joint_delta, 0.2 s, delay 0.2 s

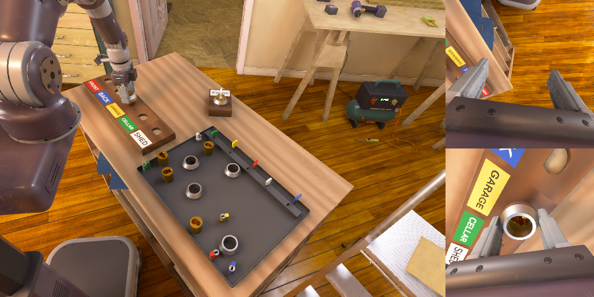R joints 7 56 35 60 0 29 94, 508 -244 879, 0 0 -100, 98 -18 0, 57. L joints -24 13 19 119 0 29 25, 346 59 1100, 0 0 -100, 0 100 0, 94. Torso joints 852. Base. Camera -358 -466 1555, 64 -13 -76, -11 -99 7

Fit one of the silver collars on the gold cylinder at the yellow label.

R501517498489500495499488
